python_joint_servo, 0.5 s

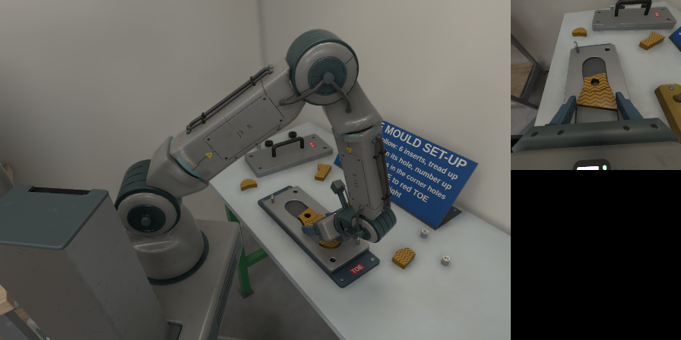R joints 73 51 -5 116 55 59 12, 283 -310 48, 56 51 -65, 67 -74 -1, 73. Torso joints 583. Base. Camera -366 -315 711, 78 20 -59, 18 -98 -9
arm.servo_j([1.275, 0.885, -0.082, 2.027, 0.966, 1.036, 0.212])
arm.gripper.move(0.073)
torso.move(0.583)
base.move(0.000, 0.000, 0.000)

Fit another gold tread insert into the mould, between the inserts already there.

arm.servo_j([1.276, 0.887, -0.081, 2.026, 0.967, 1.036, 0.209])
arm.gripper.move(0.088)
